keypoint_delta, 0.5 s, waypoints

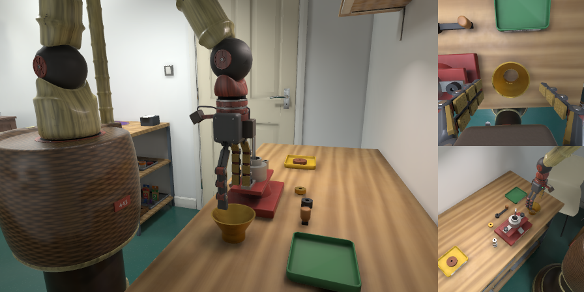R 24 239 553, 0 100 1, -35 1 -94, 117. Base. Camera 346, -1 23 97, 100 3 0

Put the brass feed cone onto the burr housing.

R500542501501500500500500500 B500500500
